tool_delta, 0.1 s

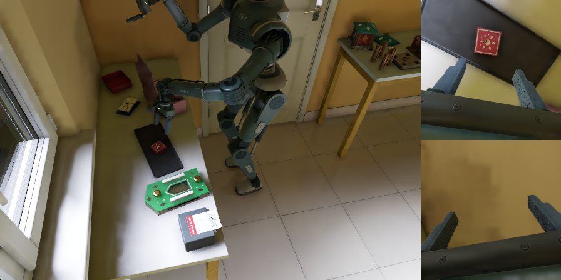R -416 649 1479, -87 21 -45, -18 -98 -10, 110. L -223 981 1011, -18 97 -15, -66 0 75, 73. Base. Camera 1100, 0 73 69, 100 0 0

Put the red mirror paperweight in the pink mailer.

R500500500 L530492527502501495500
